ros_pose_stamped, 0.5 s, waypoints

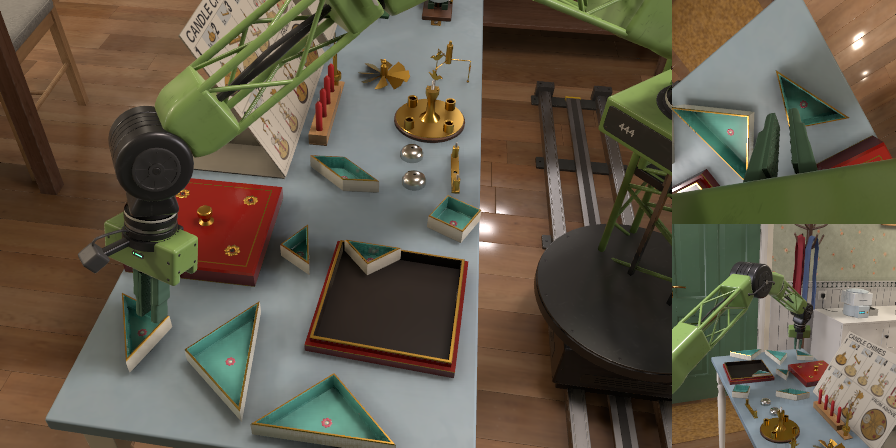R 1140 -79 855, 24 12 -96, 47 -88 0, 14. Base. Camera 1245 539 1574, -39 -61 -69, -84 55 -1
pose: {position: {x: 1.1402, y: -0.0789, z: 0.8545}, orientation: {x: -0.961, y: -0.241, z: -0.131, w: 0.031}}
gripper: {position: 0.0140}
base: {forward: 0.0000, left: 0.0000, turn_left: 0.000}

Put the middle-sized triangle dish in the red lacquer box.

pose: {position: {x: 1.1433, y: -0.0791, z: 0.8195}, orientation: {x: -0.962, y: -0.233, z: -0.136, w: 0.033}}
